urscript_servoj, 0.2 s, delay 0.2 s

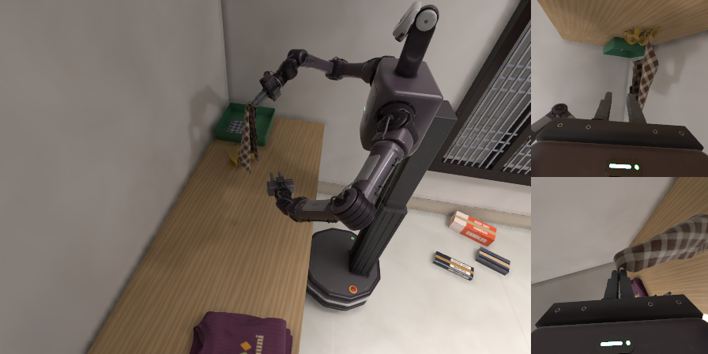R joints 59 46 -46 108 -53 -13 -9, 596 -41 532, 56 67 -49, -32 -37 -87, 3. L joints 52 64 -106 97 21 33 56, 460 123 282, 38 -91 -17, 92 38 0, 27. Torso joints 938. Base. Camera 332 998 1145, 14 -70 -70, -98 -22 2
servoj([1.0242, 0.8038, -0.8100, 1.8860, -0.9180, -0.2224, -0.1549]) # right
rq_move(247) # right
servoj([0.9076, 1.1206, -1.8483, 1.6994, 0.3672, 0.5779, 0.9788]) # left
rq_move(192) # left
set_torso([0.938])
set_base([0.000, 0.000, 0.0000])

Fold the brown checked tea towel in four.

servoj([1.1066, 0.7251, -0.8287, 1.6971, -1.0479, 0.1094, -0.3215]) # right
rq_move(255) # right
set_base([0.000, 0.000, 0.0001])
